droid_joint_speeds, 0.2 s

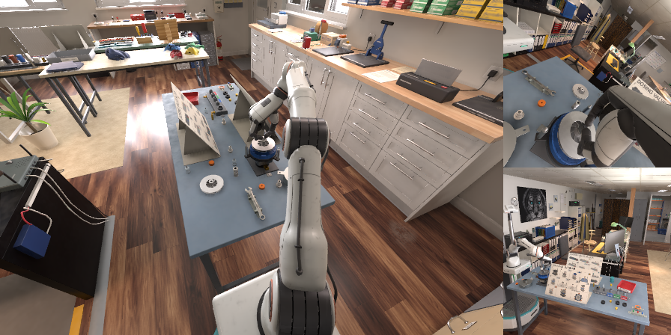R joints 27 49 45 -13 129 -163, 666 -192 158, 1 0 -100, -2 100 0, 0, tips 25 51 155, 26 79 156, 10 64 89, -14 61 79, -31 59 73. Torso joints 460. Base. Head -22 45. Camera 18 124 689, 66 -27 -71, -37 -93 0

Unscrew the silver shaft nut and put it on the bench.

[0.00, -0.01, 0.01, 0.00, -0.01, -0.01, 1.00, -0.006, -0.034, 0.015, -0.006, 0.028, 0.014, 0.000, 0.000, 0.000, 0.000, 0.000, 0.000, 0.000, 0.000, 0.000, 0.000, 0.000, 0.000, 0.00, 0.00, 0.00]
